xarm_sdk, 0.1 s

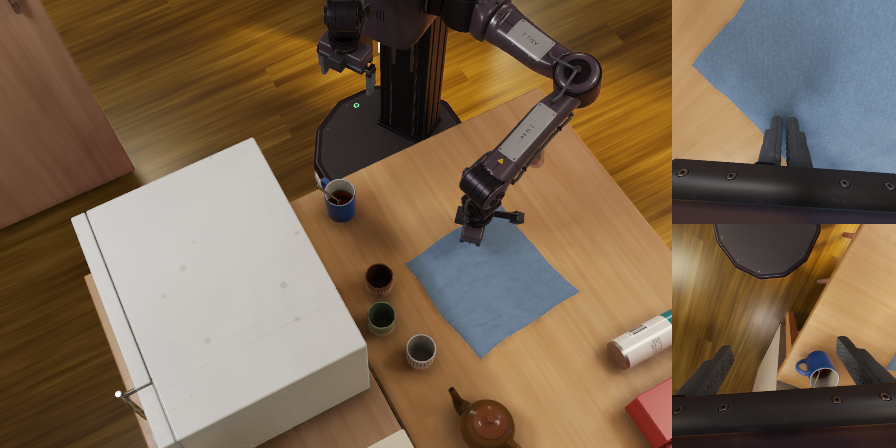R 302 59 983, 0 0 -100, 0 100 0, 110. L 378 445 735, -13 -7 -99, 95 28 -14, 5. Camera 1174 689 2353, -36 -29 -89, -54 84 -6
right.set_servo_cartesian([301.6, 58.7, 982.5, -179.9, -0.1, -180.0])
right.set_gripper_position(850)
left.set_servo_cartesian([377.9, 444.7, 734.9, -171.9, 1.6, 106.5])
left.set_gripper_position(39)

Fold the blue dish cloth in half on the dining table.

right.set_servo_cartesian([302.2, 58.9, 982.4, -179.9, -0.1, -180.0])
left.set_servo_cartesian([356.1, 420.2, 732.9, -171.4, 1.8, 106.5])
left.set_gripper_position(58)
